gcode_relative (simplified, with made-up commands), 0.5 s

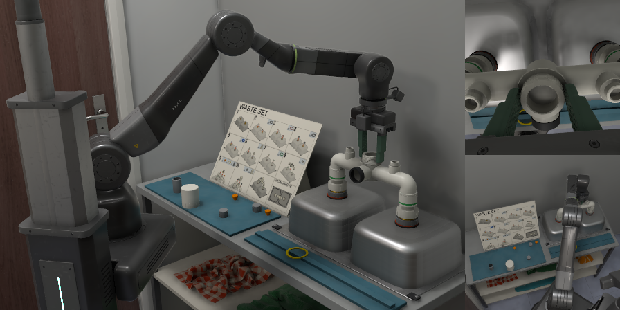R 311 -630 261, 0 0 -100, -64 -77 0, 47. Base. Camera -1184 -648 781, 91 24 -33, 24 -97 -5

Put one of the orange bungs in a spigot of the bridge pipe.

G91 G1 X1.6 Y2.0 Z20.3 A0.1 B0.0 C1.0 S57.4
